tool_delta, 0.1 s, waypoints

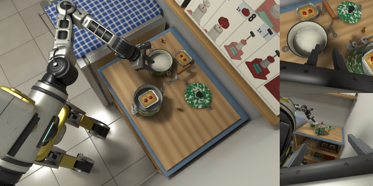R -361 742 -168, 72 14 68, 68 -37 -63, 110. L 53 940 459, 64 76 -6, -9 0 -100, 34. Base. Camera 1055, 0 95 32, 100 0 0

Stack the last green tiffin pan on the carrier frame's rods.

R500500500 L498501519500500500500 B500500500
